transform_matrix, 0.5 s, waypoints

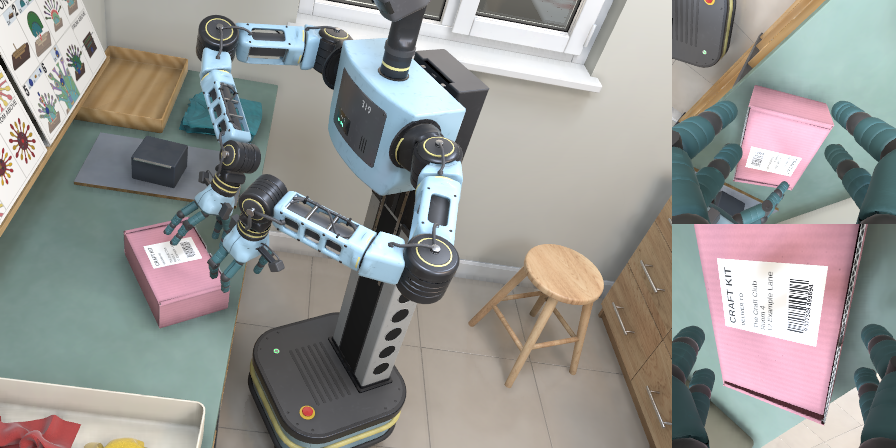R 466 -14 930, 41 5 -91, -91 -9 -41, 111, tips 18 -64 131, 19 63 131, -19 64 131, -19 -64 131. L 455 195 1022, 7 -19 -98, 94 34 0, 66, tips 19 41 131, 19 -41 131, -19 -41 131, -19 41 131. Base. Camera 842 1037 1960, -44 -63 -64, -88 44 18
right matrix: 0.103 -0.907 0.409 0.466 -0.995 -0.092 0.048 -0.014 -0.006 -0.412 -0.911 0.930; gripper: 0.111; thumb: 0.018 -0.064 0.131; index: 0.019 0.063 0.131; middle: -0.019 0.064 0.131; ring: -0.019 -0.064 0.131
left matrix: -0.336 0.939 0.071 0.455 0.919 0.343 -0.194 0.195 -0.207 0.000 -0.978 1.022; gripper: 0.066; thumb: 0.019 0.041 0.131; index: 0.019 -0.041 0.131; middle: -0.019 -0.041 0.131; ring: -0.019 0.041 0.131
base: 0.000 0.000 0.000

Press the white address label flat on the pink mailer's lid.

right matrix: -0.037 -0.996 0.081 0.479 -0.999 0.037 0.006 -0.139 -0.009 -0.081 -0.997 1.009; gripper: 0.112; index: 0.019 0.064 0.131
left matrix: -0.336 0.939 0.072 0.455 0.919 0.343 -0.193 0.194 -0.205 0.001 -0.979 1.022; thumb: 0.019 0.042 0.131
